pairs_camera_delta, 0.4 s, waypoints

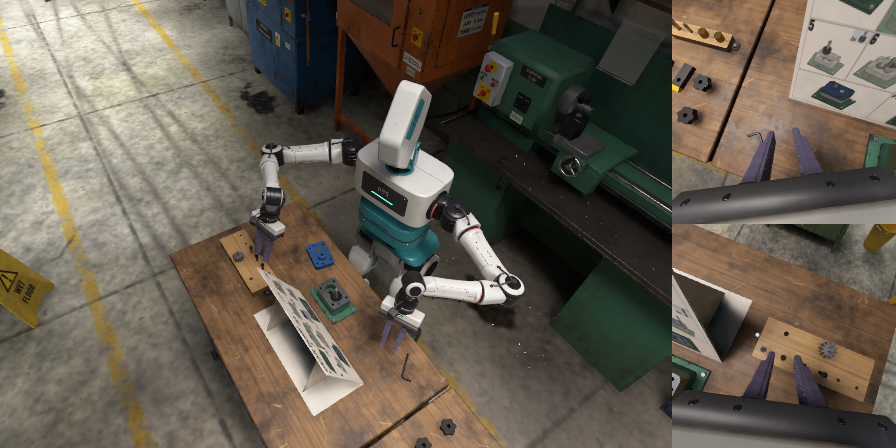R -274 113 1637, -24 80 56, -74 -52 43, 34. L 169 391 1418, -21 84 50, -86 -41 32, 32. Base. Camera 2310, 4 -66 -75

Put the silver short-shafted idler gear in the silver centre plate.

R: position x=-90 y=-20 z=+40 rotation rx=-0.6 ry=+6.1 rz=+8.0 | L: position x=+0 y=+0 z=+0 rotation rx=+0.0 ry=+0.0 rz=-0.1 | base forward=+0 left=+0 turn_left=+0.0
